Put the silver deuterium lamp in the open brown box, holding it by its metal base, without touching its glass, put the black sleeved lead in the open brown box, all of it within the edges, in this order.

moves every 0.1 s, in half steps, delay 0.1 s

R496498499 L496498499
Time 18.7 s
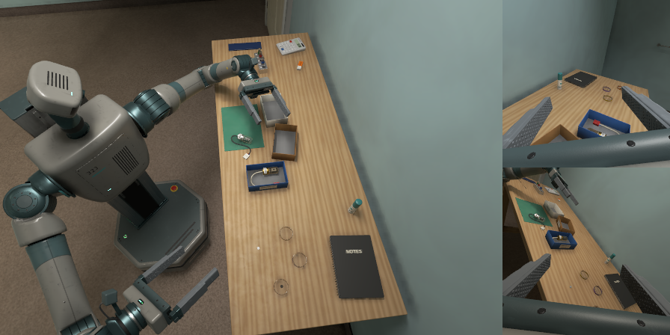C560 R461683287562532571577458452128e370731240 L516698416546521414419472449128e432736515

R496496499 L496496499
R496490499e502492501 L496490499e502490501
R497482501e502484501 L497480501e502482501
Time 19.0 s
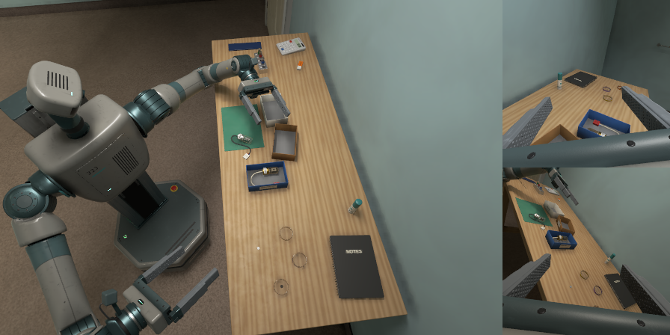C560 R461683287562532571577458452128e370731240 L516698416546521414419471449128e432736515

R497470501e502474501 L497470501e500472500
R497462501e500464500 L497462501e500462500
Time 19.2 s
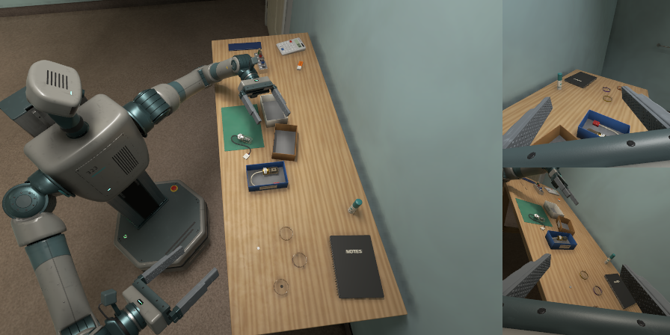C560 R461682287562532571577458452128e370729240 L516696416546521414419471449128e433735515

R496452499e500454500 L496452499e503454499
R496444499e502448501 L496442499e504446499
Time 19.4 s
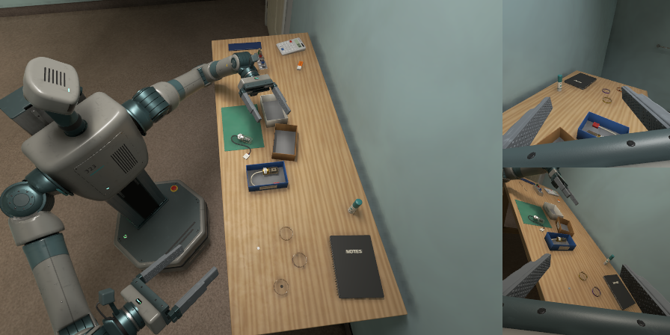C560 R461679287562532571577458452128e371727240 L516694417546521414419471449128e433732515

R496436499e504440499 L496434499e506440500
R497434501e504438499 L497432501e506438500
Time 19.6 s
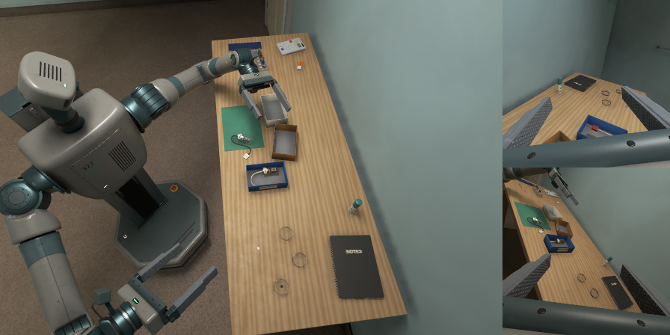C560 R461675287562532571577458452128e371722240 L516689416546521414419471449128e433728515

R497436501e503440499 L497436501e504440501
R496440501e502444501 L497440501e504442501
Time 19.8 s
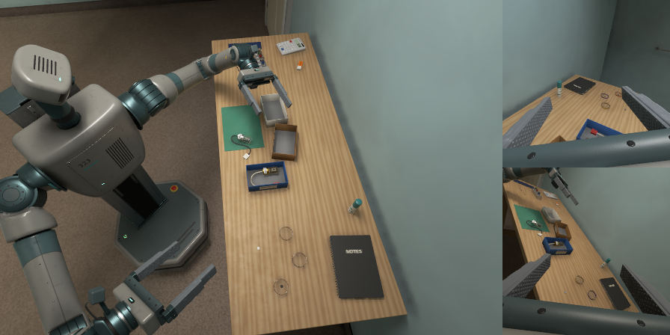C560 R461669287562532571577458452128e371717240 L516683416546521414419471449128e433723515

R496444499e500446500 L496442499e502444501
R496444499e500446500 L496442499e502444501
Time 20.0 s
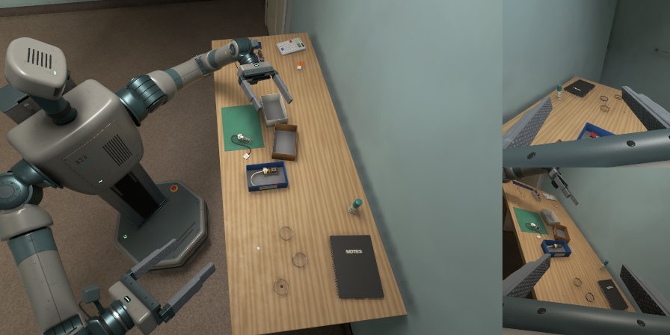C560 R461664287562532571577458452128e371712240 L516678417546521414419471449128e433718515

R496444499e500446500 L496442499e503444499
R496442499e502446501 L496442499e502444501
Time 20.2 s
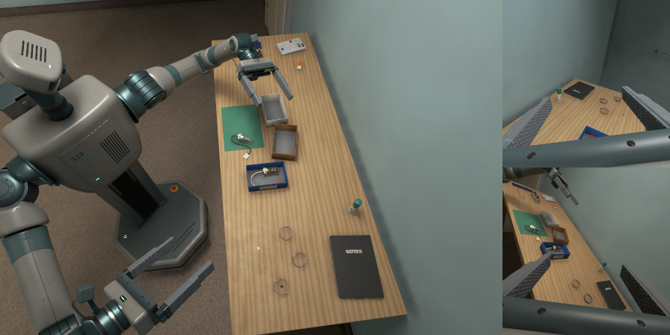C560 R461659287562532571577458452128e371707240 L516674417546521414419471449128e433713515

R496446501e502448501 L496444499e502446501
R497448501e502450501 L496446499e502448501
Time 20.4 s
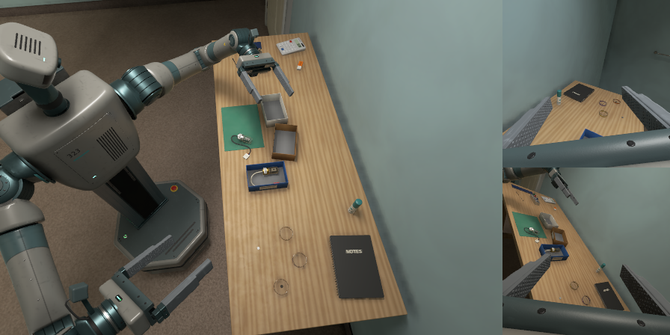C560 R461654287562532571577458452128e371702240 L516669416546521414419471449128e433708515

R497450501e500452500 L497448501e502450501
R496452499e499454502 L497452501e500452500
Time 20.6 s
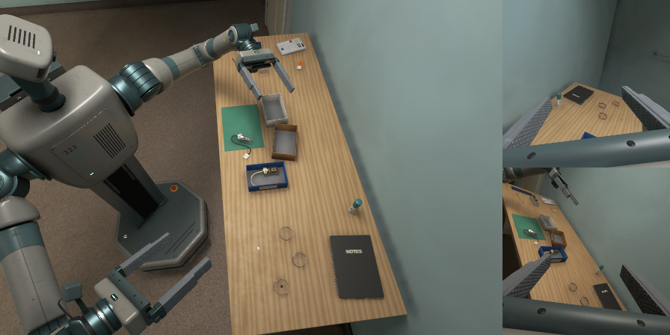C560 R461650287562532571577458452128e371698240 L516664416546521414419471449128e433704515

R496448499e500450500 L497448501e500450500
R496448499e501450503 L496448499e500448500
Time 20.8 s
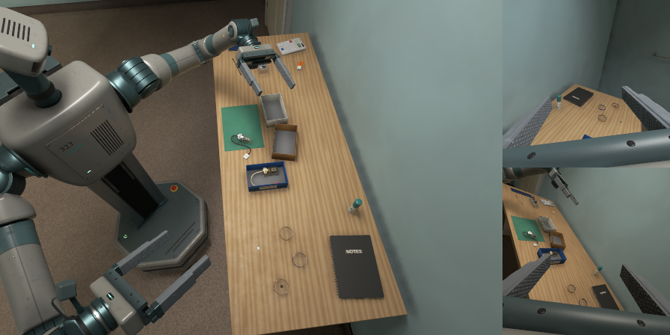C560 R461646287562532571577458452128e371694240 L516660417546521414419471449128e433700515

R496444501e502446501 L496442499e503444499
R496442501e502446501 L496442499e503444499
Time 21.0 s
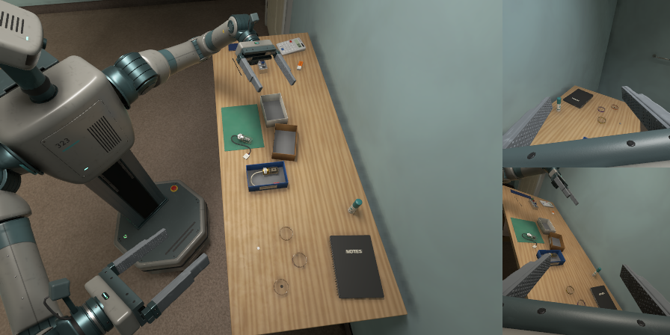C560 R461642287562532571577458452128e371689240 L516656417546521414419471449128e433695515

R496444501e500446500 L496444501e502444501
R496448499e500450500 L496448501e500448500
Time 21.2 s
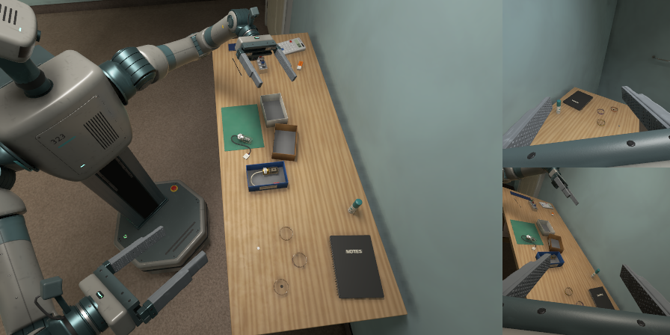C560 R461637287562532571577458452128e371685240 L516651416546521414419471449128e433691515

R496448499e502450501 L496446501e502448501
R496450499e502452501 L496448499e503448499
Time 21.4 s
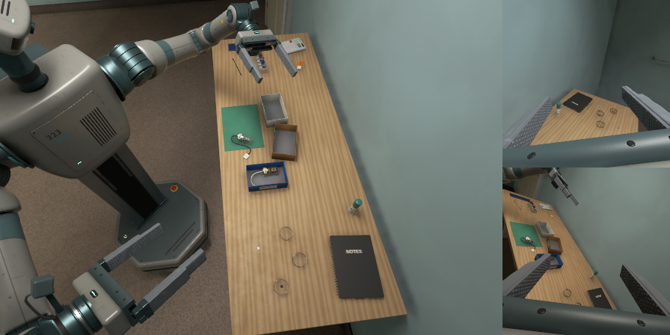C560 R461632287562532571577458452128e371680240 L516647417546521414419471449128e433686515

R498448499e502450501 L496446499e503448499
R497446501e502448501 L496444499e503446499
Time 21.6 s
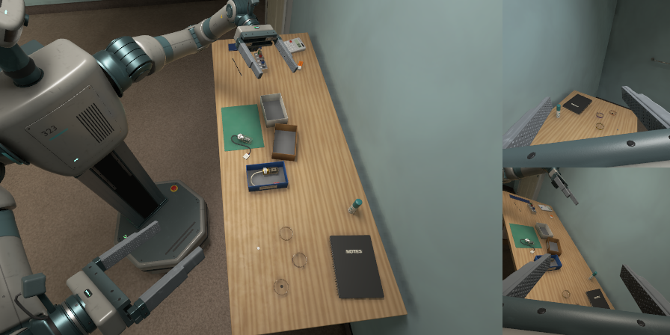C560 R461628287562532571577458452128e371676240 L516643417546521414419471449128e433682515

R496442501e502446501 L496442501e502444501
R496446501e500448500 L496446501e502446501
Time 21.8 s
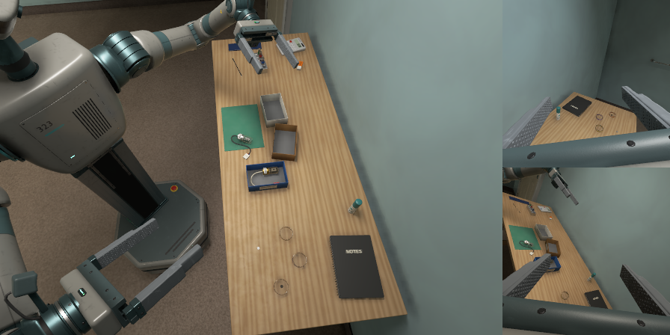C560 R461624287562532571577458452128e371672240 L516638416546521414419471449128e433678515

R496448499e500450500 L496448501e502448501
R496448499e500450500 L498448499e503448499
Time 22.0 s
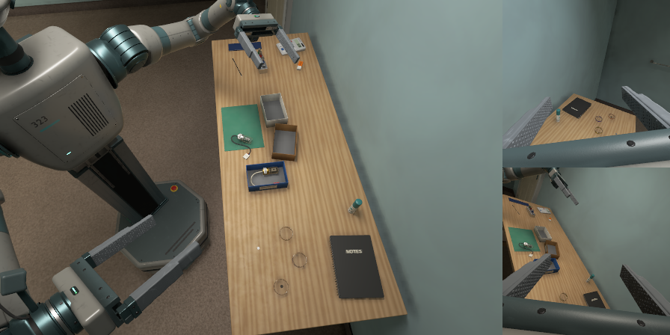C560 R461619287562532571577458452128e371667240 L516634417546521414419471449128e433673515

R496446499e502448501 L498444499e503446499
R496446501e501448503 L496446499e502446501
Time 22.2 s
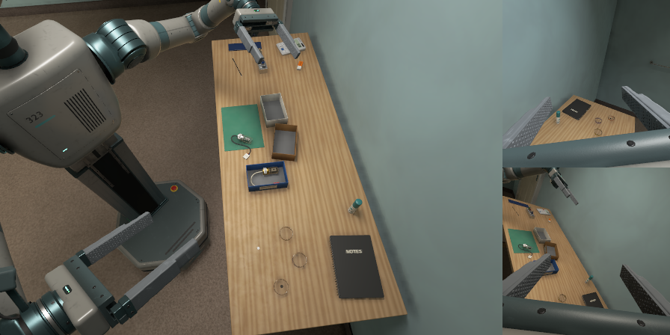C560 R461615287562532571577458452128e371663240 L516629417546521414419471449128e433669515

R496452501e499452502 L496450501e498448499
R496460501e497460503 L496460501e494454500
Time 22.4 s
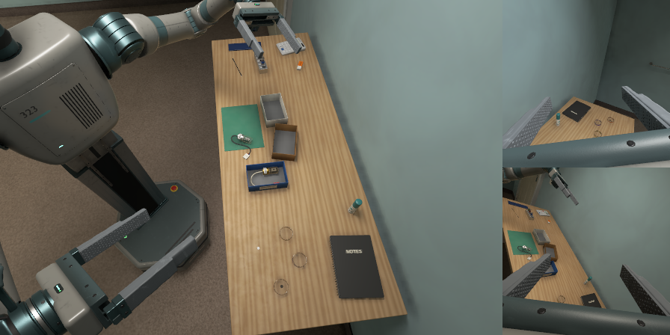C560 R461610287562532571577458452128e371658240 L516625416546521414419471449128e433664515

R496470499e497468503 L496468501e496464499
R496480499 L496480499e500478500
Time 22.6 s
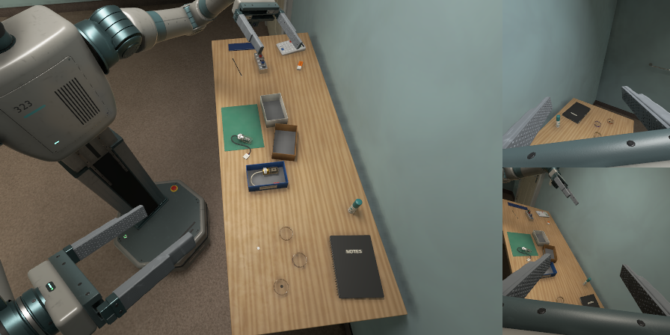C560 R461607287562532571577458452128e371654240 L516621417546521414419471449128e433660515

hold
hold
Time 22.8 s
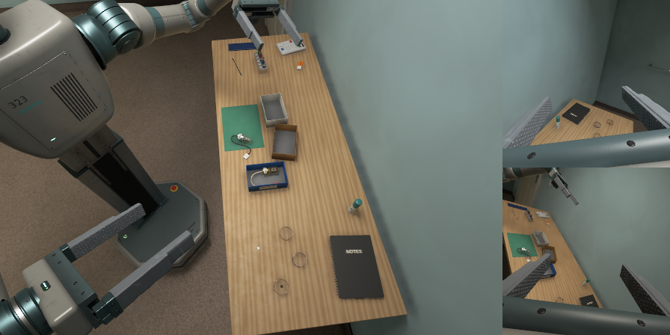C560 R461605287562532571577458452128e370652240 L516619417546521414419471449128e432658515

hold
hold
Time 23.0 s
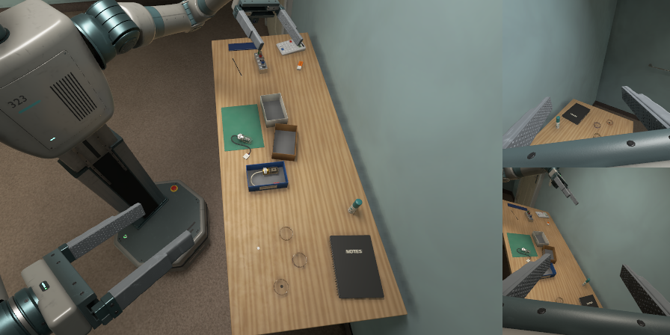C560 R461605287562532571577458452128e370652240 L516619416546521414419471449128e432658515

hold
L494514504504498501500
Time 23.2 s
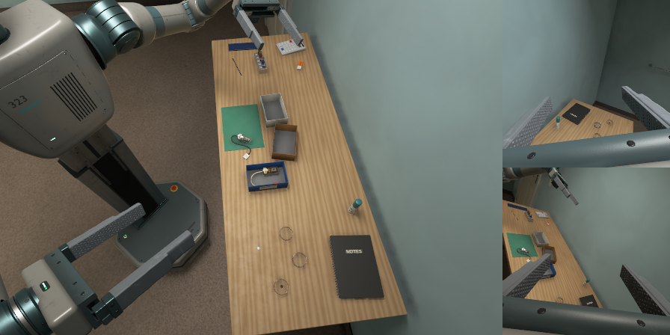C560 R461605287562532571577458452128e370652240 L516619416546521414419471449128e432658515

L494538506508496503491
L493574512512490507500
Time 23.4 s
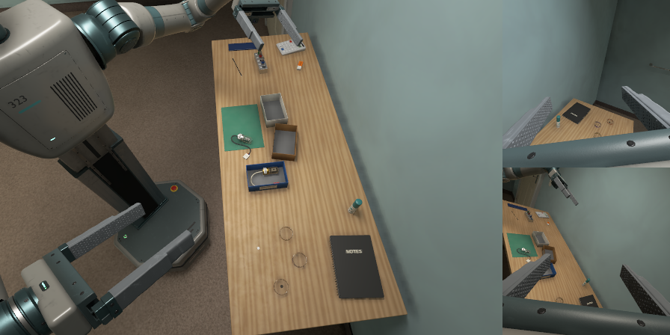C560 R461605287562532571577458452128e370652240 L516621417547522414419472449127e432658515

L489602517518486509491
L483630524521484512500e431516509
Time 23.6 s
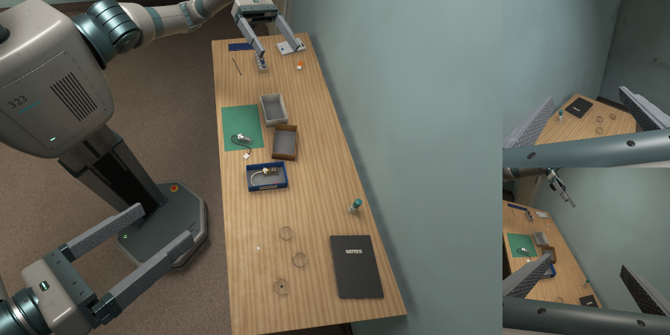C560 R461605287562532571577458452128e370652240 L516627418549526417421472445109e429659515

L475646527525482513492
L470656530527480514500
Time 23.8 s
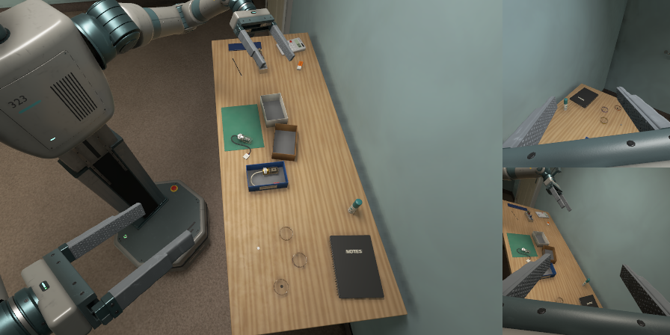C560 R461605287562532571577458452128e370652240 L515639420552533421425473440101e424661516

L462658529529480515492
L456658527529480515500e424518498
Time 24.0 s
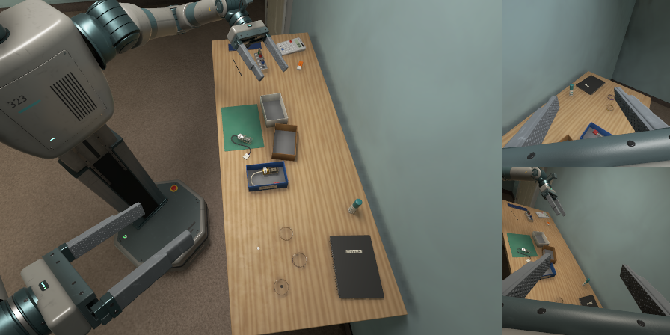C560 R461604287562532571577458452128e370652240 L513653422555541427430475433093e416663516

L450656526529480515493e424520492
L444654526527482514500e423528483
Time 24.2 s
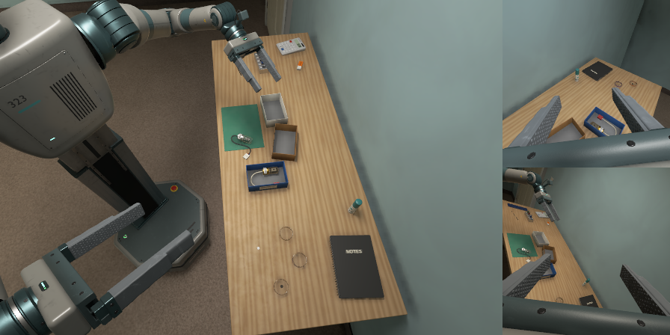C560 R461605287562532571577458452128e370652240 L509666425557549434435478427086e409665516

L439652527526482516492e423536476
L435650525526482516500e422544468
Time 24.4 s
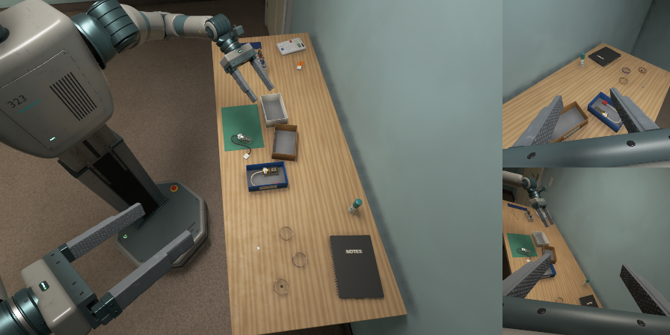C560 R461605287562532571577458452128e370652240 L505680427558556441440481422078e402667515

L430648523527482514493e419548460
L426644522525482513500e412550451
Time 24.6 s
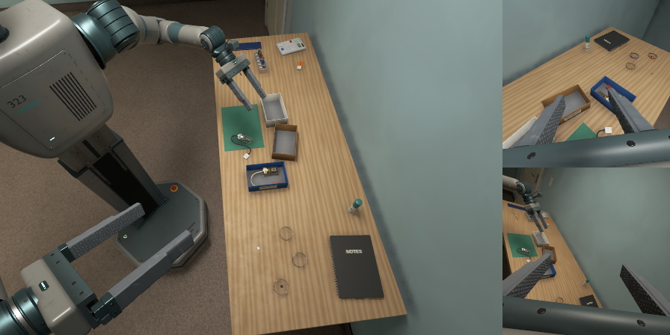C560 R461604287562532571577458452128e370652240 L499693429559563449445485418071e395671512

L422642523525482513494e408550443
L420638522523484513500
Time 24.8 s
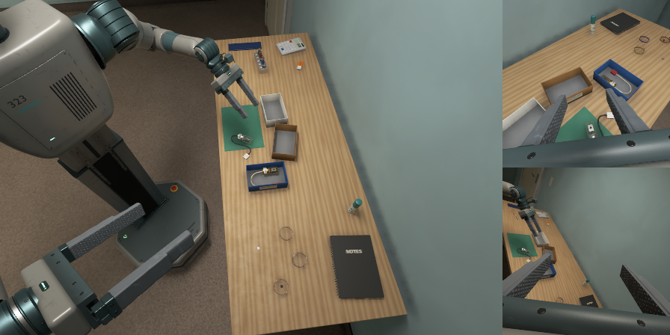C560 R461605287562532571577458452128e370652240 L493706431559569457450489414065e387675508

L420632520521484512496
L428616516519486511500
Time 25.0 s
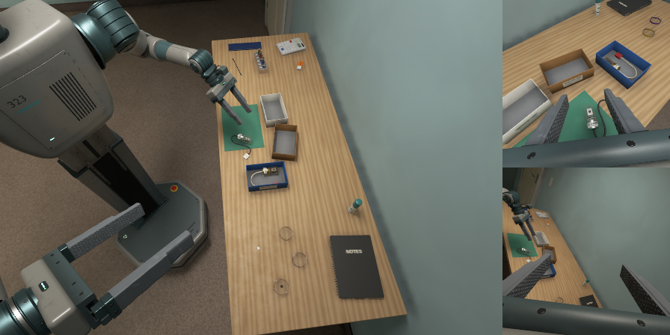C560 R461605287562532571577458452128e370652240 L487717433558573465455493411062e378679503

L438594513516488510500e430536430
L454566509512492509500e450528444
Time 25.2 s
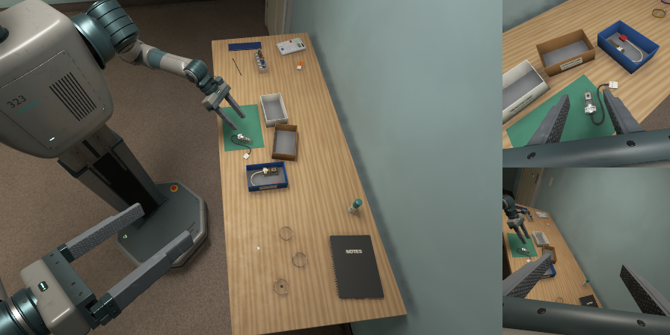C560 R461604287562532571577458452128e370652240 L481727434557577471459497409062e370683496

L470542506
L485520505505498504500
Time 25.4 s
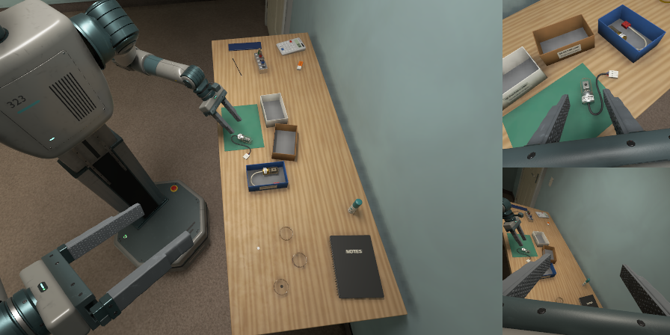C560 R461604287562532571577458452128e370652240 L477733435556579475461499408062e364685491

L492508504
hold
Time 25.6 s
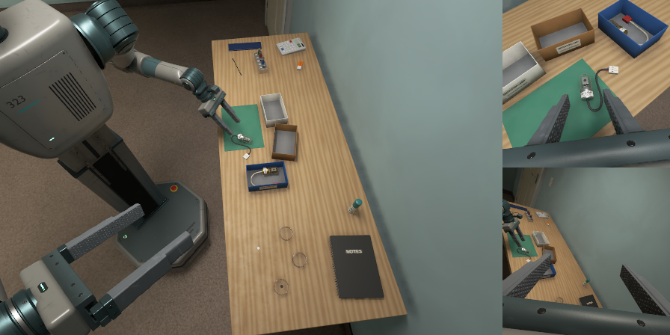C560 R461605287562532571577458452128e370652240 L476735435556580476461500408062e363686489

hold
hold
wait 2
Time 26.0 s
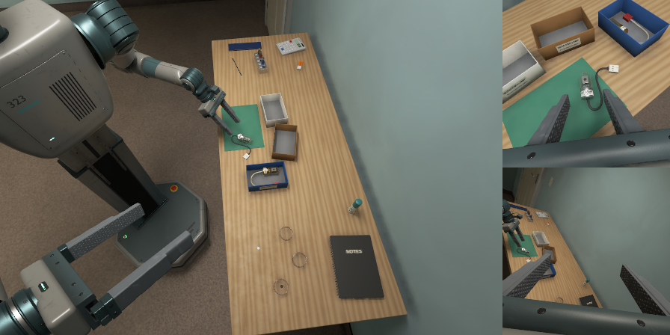C560 R461605287562532571577458452128e370652240 L476735435555580477461500408062e363686489

L497498501
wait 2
L507510498500500500494
L517522494500498500489
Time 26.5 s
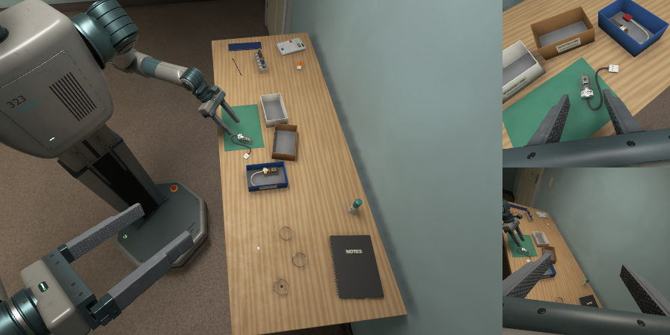C560 R461605287562532571577458452128e370652240 L476735435555580477461500408062e363686489

L524536492
L525544490500498500496
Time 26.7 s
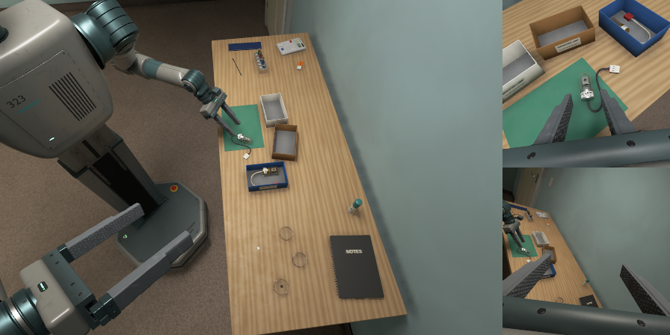C560 R461604287562532571577458452128e370652240 L478737435555580477462500408051e364688488

L520544492
L515542493
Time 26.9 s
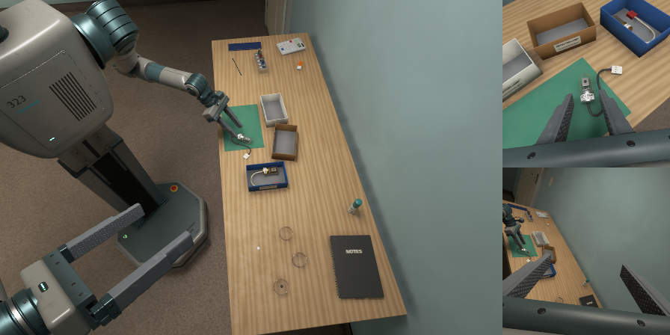C560 R461605287562532571577458452128e370652240 L480741434555580477462500407047e365690486

L510536495
L505532498
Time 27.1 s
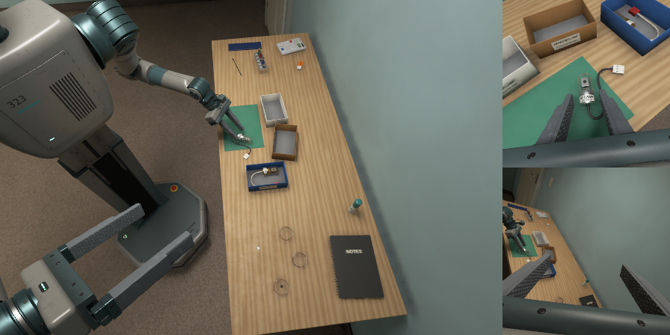C560 R461605287562532571577458452128e370652240 L481745433556580477462500407047e366692484

L503520499
L500510500499500497497
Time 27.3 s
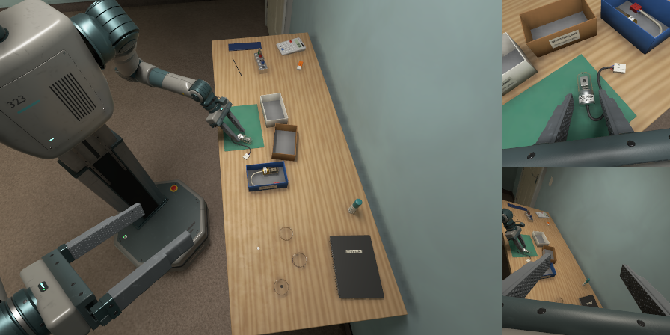C560 R461604287562532571577458452128e370652240 L482748433556580477462500407047e367693483

hold
L497500501500500500480
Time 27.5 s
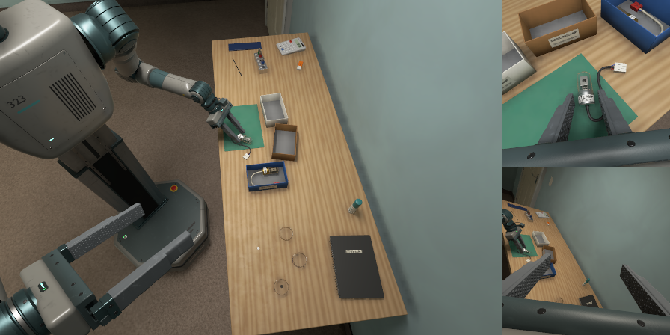C560 R461605287562532571577458452128e370652240 L482748433556580477462500407044e367693482

hold
hold
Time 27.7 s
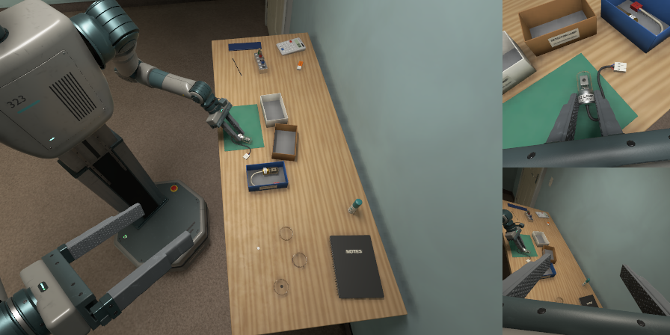C560 R461604287562532571577458452128e370652240 L482748433556580477462500407029e366693482

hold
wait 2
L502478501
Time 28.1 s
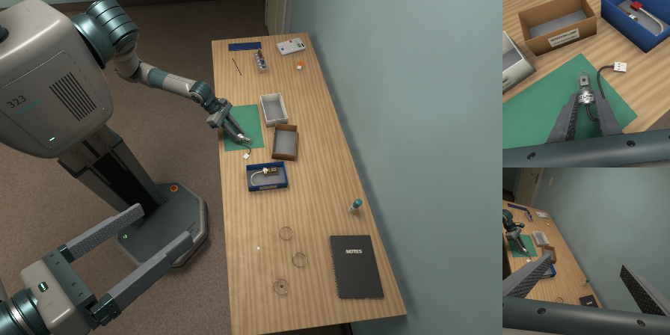C560 R461605287562532571577458452128e370652240 L482748433556580477462500407029e367693482

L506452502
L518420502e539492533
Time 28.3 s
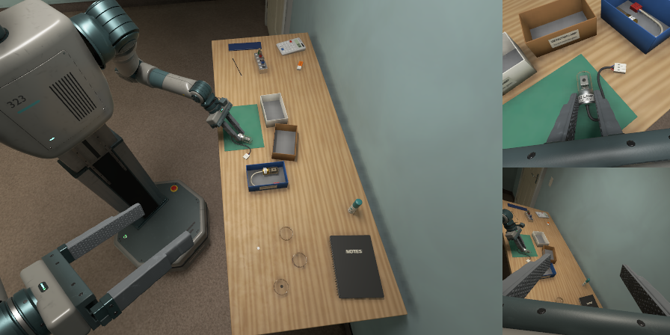C560 R461605287562532571577458452128e370652240 L482747433556580477462500407029e367693482

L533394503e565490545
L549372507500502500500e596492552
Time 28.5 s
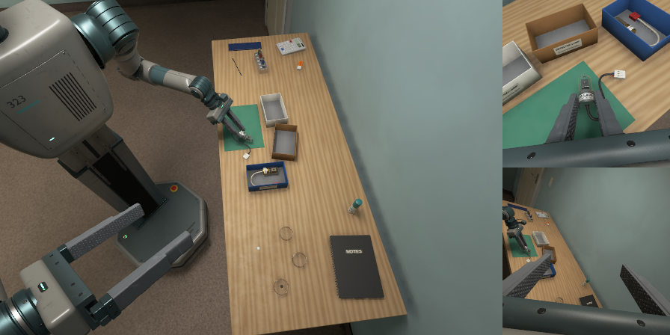C560 R461604287562532571577458452128e370652240 L484740433556580477462500407030e369693484

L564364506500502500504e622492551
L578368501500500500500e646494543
